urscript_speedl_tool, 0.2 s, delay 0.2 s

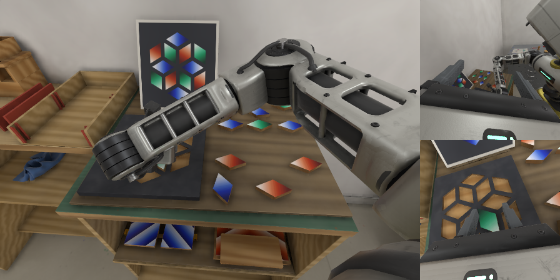R -124 363 359, 6 67 74, 100 0 -8, 54. L -319 -72 169, 92 7 39, 34 37 -86, 110. Base. Head -25 43. Camera 431, 0 68 73, 100 0 0

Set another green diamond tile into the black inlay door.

speedl(in_tool([0.127, 0.161, 0.106, -0.38, 0.02, 0.36]), a=5) # right
rq_move(123) # right
speedl(in_tool([0.000, 0.000, 0.000, 0.00, 0.00, 0.00]), a=5) # left
rq_move(0) # left
set_base([0.000, 0.000, 0.00])
set_head([0.00, 0.00])
